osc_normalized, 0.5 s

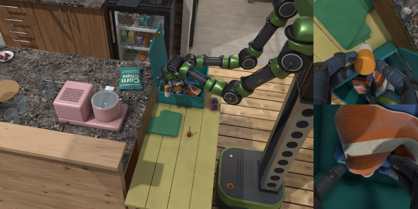R 608 -159 77, 0 -1 -100, -94 -33 0, 69, tips 0 -44 146, 12 42 146, -12 43 146. L 654 -12 214, 0 0 -100, 74 -67 0, 24, tips 0 21 145, 12 -21 147, -12 -19 146. Base. Camera 441 1347 1472, 14 -68 -72, -98 -20 -1

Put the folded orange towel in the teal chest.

[-0.001, 0.000, -0.038, 0.000, 0.000, 0.000, -0.03, 0.000, 0.027, 0.000, 0.000, -0.027, 0.000, 0.000, -0.027, 0.000, 0.000, 0.000, 0.000, 0.000, 0.000, 0.000, 0.85, 0.000, 0.000, 0.000, 0.000, 0.000, 0.000, 0.000, 0.000, 0.000, 0.000, 0.000, 0.000]
